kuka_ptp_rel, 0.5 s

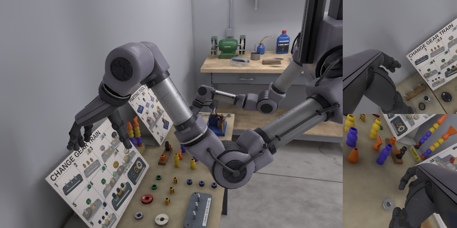R joints 20 14 83 39 -77 -46, 556 -294 44, 0 -1 -100, 71 70 -1, 23, tips 16 20 108, 23 73 109, 5 43 74, -11 40 66, -27 37 60. L joints 54 27 96 28 -113 3, 593 425 437, 0 0 -100, -100 0 0, 96, tips 15 12 123, 26 -105 124, 5 -106 125, -16 -106 122, -40 -102 103. Torso joints 649. Base. Camera 272 868 759, 28 -85 -45, -96 -28 -8

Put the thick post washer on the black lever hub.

R: PTP_REL {A1 0.17, A2 -0.18, A3 -1.04, A4 0.10, A5 0.46, A6 -0.62}
R: GRIP(21.7)
R: SET_thumb({thumb_x 0.0, thumb_y -0.2, thumb_z 1.3})
R: SET_index({index_x -0.1, index_y -1.0, index_z -0.1})
R: SET_middle({middle_x 0.0, middle_y 0.0, middle_z 0.8})
R: SET_ring({ring_x 0.0, ring_y -0.3, ring_z 0.6})
